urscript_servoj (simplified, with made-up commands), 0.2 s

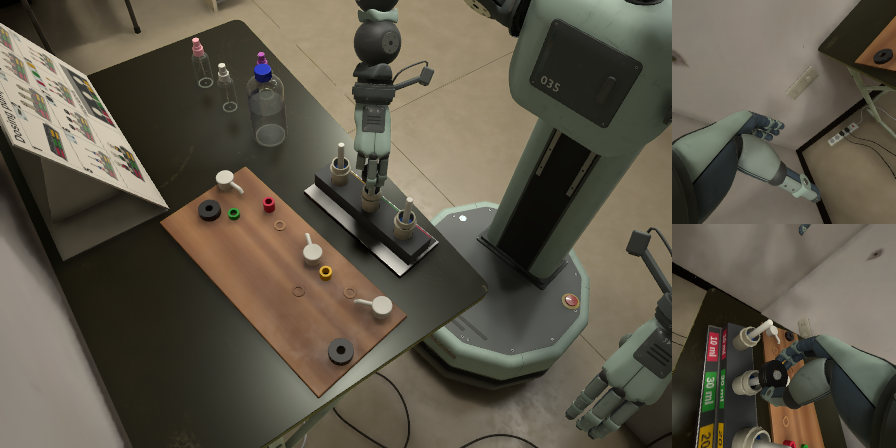R joints 142 57 41 139 36 6 -60, 400 -156 139, 5 0 -100, 71 71 3, 34, tips 13 15 105, 20 62 105, 5 62 106, -8 35 49. L joints 151 55 43 119 60 1 -32, 486 281 216, 0 0 -100, -100 0 0, 81, tips 13 10 103, 18 -89 104, 3 -89 105, -11 -90 102. Torso joints 631. Base. Camera 845 209 827, -39 -40 -83, -73 69 1
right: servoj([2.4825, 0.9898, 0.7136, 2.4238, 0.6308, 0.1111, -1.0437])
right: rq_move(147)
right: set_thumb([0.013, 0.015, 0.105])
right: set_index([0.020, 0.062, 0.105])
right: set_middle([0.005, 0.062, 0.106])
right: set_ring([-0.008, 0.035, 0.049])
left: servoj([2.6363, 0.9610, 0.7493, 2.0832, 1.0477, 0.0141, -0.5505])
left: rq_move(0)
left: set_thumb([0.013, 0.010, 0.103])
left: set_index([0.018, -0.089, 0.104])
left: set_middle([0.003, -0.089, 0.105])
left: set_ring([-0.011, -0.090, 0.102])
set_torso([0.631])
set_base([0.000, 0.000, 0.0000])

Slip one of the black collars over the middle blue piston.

right: servoj([2.4420, 0.9947, 0.7071, 2.4182, 0.6138, 0.1416, -1.0729])
right: rq_move(196)
right: set_thumb([0.013, 0.022, 0.104])
right: set_index([0.020, 0.059, 0.104])
right: set_middle([0.005, 0.059, 0.105])
right: set_ring([-0.008, 0.035, 0.048])
left: servoj([2.6347, 0.9601, 0.7492, 2.0826, 1.0467, 0.0146, -0.5503])
set_base([0.000, 0.000, -0.0002])
